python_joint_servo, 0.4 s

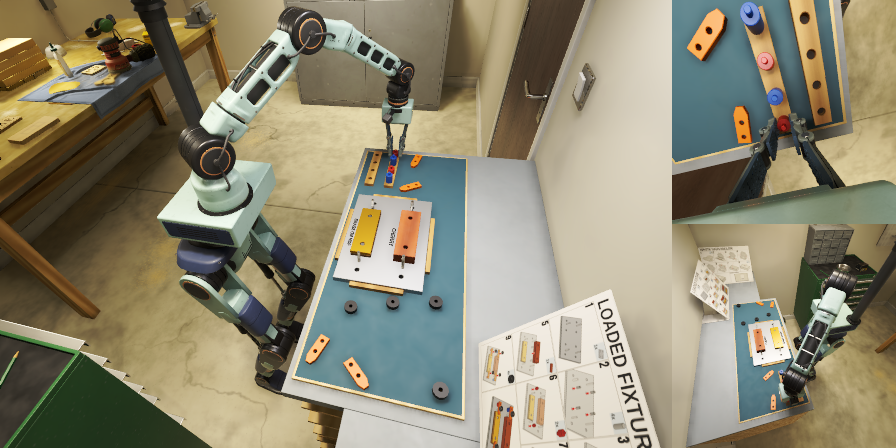R joints -52 53 -4 74 4 53 -44, 429 457 47, 0 0 -100, -100 0 0, 20. Torso joints 403. Base. Camera 549 -608 786, -23 66 -72, 96 25 -8
arm.servo_j([-0.899, 0.918, -0.077, 1.298, 0.077, 0.930, -0.763])
arm.gripper.move(0.020)
torso.move(0.403)
base.move(0.000, 0.000, 0.000)

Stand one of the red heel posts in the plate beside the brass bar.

arm.servo_j([-0.890, 0.826, -0.075, 1.322, 0.066, 0.998, -0.766])
arm.gripper.move(0.011)
